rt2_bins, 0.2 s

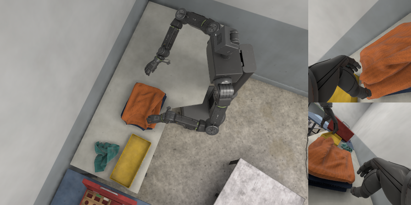R 522 -97 982, 29 24 -93, 71 60 37, 37, tips 12 15 104, 18 64 105, 3 64 105, -10 64 102, -24 66 91. L 520 271 961, 15 -2 -99, -98 12 -15, 59, tips 13 -4 105, 18 -76 105, 3 -75 105, -11 -76 102, -24 -78 91. Base. Camera 488 690 2825, 1 -28 -96, -100 6 -3

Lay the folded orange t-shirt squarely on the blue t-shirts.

0 128 128 128 128 128 128 139 128 128 128 128 128 128 128 128 128 128 128 128 128 128 128 137 116 127 129 134 119 50 128 128 128 128 128 128 128 128 128 128 128 128 128 128 128 128 128 128
